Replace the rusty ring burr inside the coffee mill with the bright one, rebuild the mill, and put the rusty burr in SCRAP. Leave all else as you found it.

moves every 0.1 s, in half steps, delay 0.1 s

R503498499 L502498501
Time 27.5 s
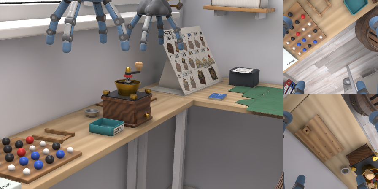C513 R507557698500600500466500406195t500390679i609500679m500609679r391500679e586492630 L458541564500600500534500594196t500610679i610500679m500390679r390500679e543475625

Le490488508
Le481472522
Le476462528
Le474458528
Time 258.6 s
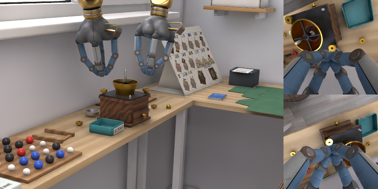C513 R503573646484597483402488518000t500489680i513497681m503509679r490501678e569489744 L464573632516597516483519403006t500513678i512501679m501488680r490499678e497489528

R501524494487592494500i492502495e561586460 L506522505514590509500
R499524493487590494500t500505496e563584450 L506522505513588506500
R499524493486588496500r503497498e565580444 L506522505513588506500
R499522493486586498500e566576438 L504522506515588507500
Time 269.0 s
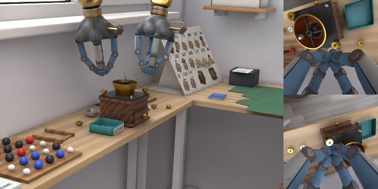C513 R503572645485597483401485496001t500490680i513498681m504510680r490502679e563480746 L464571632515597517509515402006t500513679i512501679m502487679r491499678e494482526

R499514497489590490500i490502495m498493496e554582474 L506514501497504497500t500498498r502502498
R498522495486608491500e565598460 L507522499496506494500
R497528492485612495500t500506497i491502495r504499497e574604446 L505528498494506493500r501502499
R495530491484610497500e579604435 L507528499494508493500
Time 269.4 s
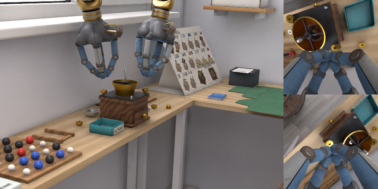C513 R502575645481597485419493558001t500489680i513498681m503510680r491502679e577500738 L465575632519597514506513401006t500513678i512501679m502487679r491499677e493484530

R496530494484608497500e579598424 L510528498494510493500
R498524495480608495500m498494496e582590414 L507522499495508496500
R498518495479602497500t500505497r504498498e576576412 L504516500496506498500r502501499
R502524496487562499500 L503520499498504499500
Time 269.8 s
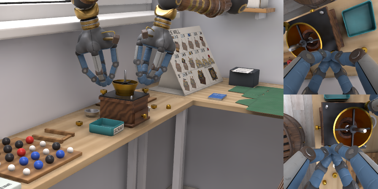C513 R501581643475596489489508599001t500489680i513498681m503510680r490502678e595520721 L466581632524597509500509400006t500513678i512501679m502487679r490499677e492484535

R503530499499514502500i492502495 L503526499
R502522501513460506500 L502518501
R500516500523418508500e432444566 Lm499505497
R499516502527400508500t500505497m497495498r502500499e413426574 Lt500493497i489499494m499512494r506501497
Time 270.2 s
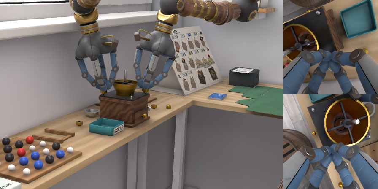C513 R502584643473596491485505599001t500489680i513498681m504509678r491500677e591516726 L466584631524597508499509400007t500513678i512501679m502487679r492500676e493485537

R497514501529398509500i492502496m497496498e412420563 Lt500488494i483499490m498518489r513501493
R497514501529398509500t500508495i488503494m497492496r505500498e410416551 Lt500488494i482499489m498520489r514501493
R498514504527396508500t500513493i481503490m497485492r512500495e409412539 Li482499489r514501492
R498512504528398506500t500517491i476503486m497480489r516500492e410408529 Lm498520488
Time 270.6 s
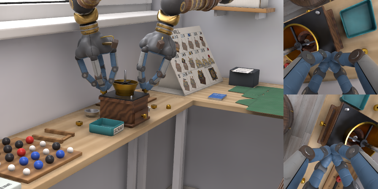C513 R502584643473596491421483559001t500489680i513497681m504509678r492500676e571497738 L466584631524597508499508400004t500512678i510501678m502488679r494499676e492485537

R497512505529398509500r516500492e407406514 Lt500488494
R497514507529398509500m497479488e409402506 Lm498520488
R496514509529398509500i476502486r516499491e410402494
R493514506529398509500t500516491e413404479 Lm498521488r514501492
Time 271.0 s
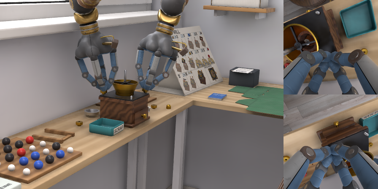C513 R503584643474596491408472472000t500490680i512498681m504509679r493501676e552475739 L466584631524597508499508400004t500511678i510501678m502488679r493499676e492485537

R491514505529398509500m496479487r517499491e414404467
R491512505528398511500t500517491e417404455
R491512505528398511500i475503485m496478487e422408444
R490514502529398509500r518499490e427414433
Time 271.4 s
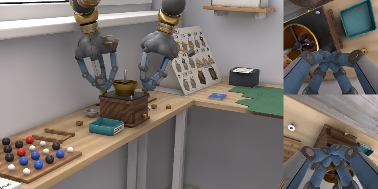C513 R503584643474596491457480412000t500490680i512497681m504509679r493501678e534453731 L466584631524597508499508400004t500512678i510501678m502488680r494499676e492485537

R490514502529398509500e431420420
R491514500529398509500t500516492i477503487m496480489r517499491e437424412
R491516500529398509500m496480490
R491514500529400509500t500518490i476503486m496479489r518500489e467464434 L506506501
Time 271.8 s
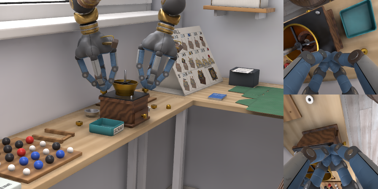C513 R503584643474596491524497403000t500489681i512497681m504508680r492500679e521435714 L466584631524597508499508400004t500512678i510501678m502488680r494499676e492485537

R491512500526408510500t500516491i480503488m496482491r514500491e487494470 L506504501
R491498500516438508500t500515492i480503489m496483491r513499492e501502503 L505494503
R491484500507478503500t500516491i479503488m496482490r515499491e511506525 L505482503
R494484499492530498500t500516491i478503487m496480488r516499490 L502480501502506501500t500488493i482499489
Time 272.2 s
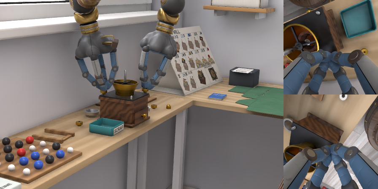C513 R502583643474596491571512430000t500490681i512498682m504510682r492502679e521433714 L466584631525597508499508400004t500512679i510501678m502489680r493499677e492485536

R498490499480574495500i477502486m496478487r517498490 L503488499504512502500
R501496498474596495500t500510493i482502489m496485490r511498492 L506496501504514500500t500492495i487499492m498515491r509501494
R503498499472602494500t500497497i497502494m496500495r497498497e565594574 L504496502504516500500t500502498i501499497m498501496r496501499
R504500502470600493500t500487499i510502497m496514499r486498500 L502498501504516502500t500511500i512499500m498490499r485501502
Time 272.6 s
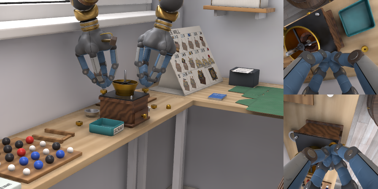C513 R501581643474596492521497402000t500490681i512498681m504509681r492502679e532449730 L466581631525596508490511401004t500512679i510501678m502488680r493499677e492484535

R502500501471600491500t500484501i512503498m496514499r484499501e573596551 L502500501504516502500t500512501i514499501m498488500r483500503
R502496501474600490500t500490500i511502500m498512500 L502496501503516503500t500509501i512499502m499489501r486500503
R503494499476600489500t500496499r493500501e567588522 L501492498501514507500
R503490499481602484500m500503500 L501488498501514512500
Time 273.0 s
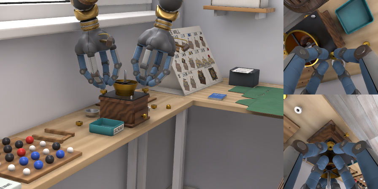C513 R501581643476597492438478425027t500476679i524500679m500523679r476500679e548470739 L466581631523597507476513404028t500524679i524500679m500477679r477500679e491483535

R503484499482602481500e548574496 L501484498500516513500m500499500
R503482499485602480500e541568488 L503482499498516514500
R500482500489602482500e537568477 L500480500498516514500
R500486500490602484500e538568471 L500484500499516511500
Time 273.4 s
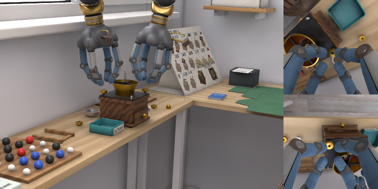C513 R502577643485599495402485486029t500476679i524500679m500524679r476500679e559486737 L465577631514599505465510407029t500524679i524500679m500476679r476500679e489479533

R503490499491598487500e538566469 L503490499498514508500
R503494499494566493500e525544479 L503494499497510505500
R504498500500524500500 L502496501499504502500
hold
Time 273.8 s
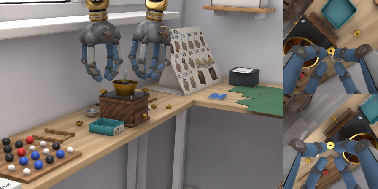C513 R502575644491600496410494544029t500476679i524500679m500524679r476500679e565496733 L465576631509600503456506410029t500524679i524500679m500476679r476500679e488477533

hold
R498520499 L504520500e499504511
R498540499 L506538501
R498540499 L506538501
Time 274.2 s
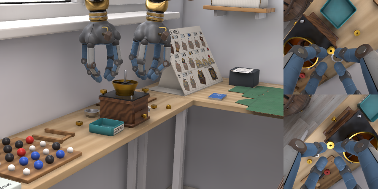C513 R502579643491600497410493544029t500476679i524500679m500524679r476500679e565497732 L465579631509600503456507410029t500524679i524500679m500476679r476500679e489479534

R501530498 L504532500
R501528498 L504528500
R500524500 L506524501
R502514501 L504512500
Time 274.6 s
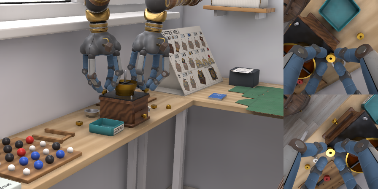C513 R501586643491600497410493544029t500476679i524500679m499524679r476500679e566500730 L466586631510599503456507410029t500524679i524500679m499476679r476500679e490482536

hold
hold
Rm502500500 Li500499500
Rt500503500i497500500m501497500r503500500 Lt500498500i497499500m501503500r503500500
Rt500505500i495500500m501495500r505500500 Lt500495500i495499500m501505500r505500500
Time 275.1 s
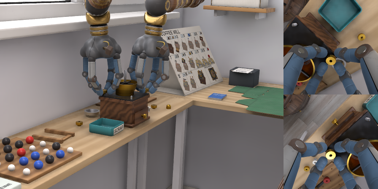C513 R501587643491600497410493544028t500476679i524500679m499524679r476500679e566500730 L466587631510600503456507410028t500524679i524501679m499476679r476500679e490482535

Lm501505500r505500500
Rt500505500i495500500m501494500r505500500 Lt500495500i494500500m501506500r506500500
Rt500505500i495500500m501494500r505500500 Lt500495500i494500499m501506499r501500499
Rt500499500i495500500m500499500r501500500 Lt500499500i494500500m501501500
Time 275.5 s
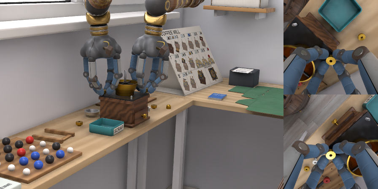C513 R501587643491600497410493544019t500481680i519500680m500520680r481500680e566500730 L466587631509600503456507410018t500519680i518500680m499481680r479500680e490482535

Rt500503498i495500497m500494496r505500497 Lt500497498i495500497m501506497r508500496
Rt500510494i487500492m500485491r514500492 Lt500491494i487500492m501514492r517500492
Rt500513493i483500489m500481489r518500489 L502500501t500488493i484500489m501519489r521500489
Rr517500490 Lt500489494r519500490
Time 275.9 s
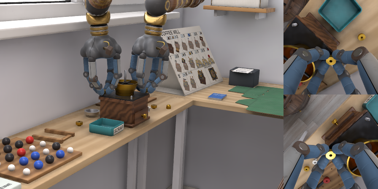C513 R501587643491600497410493544017t500482678i517500678m500519679r482500678e566500730 L466587631509600503456507410016t500517678i517501678m499482679r481500679e490482536

Ri485500491
Li484499491
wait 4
R502496501
hold
hold
R502492501 L504492500
R502488501 L504488500
R503488499 L502486501t500488493i482498490m500519489r520501489
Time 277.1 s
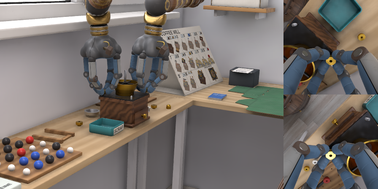C513 R501586643491600497410493544017t500482678i517500678m500518679r482500678e566500730 L466587631509600503456507410016t500518678i517501678m499482679r481500679e490482535

R503490499e492490503 L502484501t500486492i480498488m500521487r522501487
Rt500512494i484500491m500482490r518500491 Lt500485491i477498486m500523486r524501486
R502498501t500511494i485500492m500483491r516500491 L502496501t500490494i484498491m500517490r518500490
Li485499492m501517491r518500491
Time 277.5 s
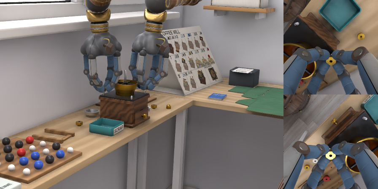C513 R501585643491600497410493543017t500482679i517500678m500518679r482500679e565498730 L466585631509600503456507410015t500517678i517500678m498482679r481500679e490481535

Ri485501492r517499491
hold
hold
R502478501 L503476499
